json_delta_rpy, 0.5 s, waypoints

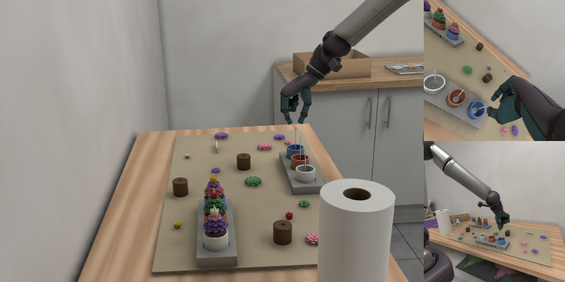R 487 -118 147, 0 0 -100, 100 7 0, 6, tips 15 31 124, 15 61 126, 6 44 74, -10 41 66, -22 39 59. Base. Camera 623 1150 575, 8 -93 -36, -100 -6 -5

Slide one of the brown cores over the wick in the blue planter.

{"arm": {"position": {"x": -0.3, "y": -0.1, "z": 0.0}, "grip": 0.95, "thumb": {"thumb_x": 0.0, "thumb_y": -42.1, "thumb_z": -0.9}, "index": {"index_x": 6.8, "index_y": 42.8, "index_z": -0.7}, "middle": {"middle_x": -2.1, "middle_y": 51.2, "middle_z": 52.1}, "ring": {"ring_x": 0.0, "ring_y": 0.0, "ring_z": 0.2}, "little": {"little_x": -0.1, "little_y": 0.0, "little_z": -0.5}}, "base": {"forward": -0.2, "left": 0.0, "turn_left": 0.0}}
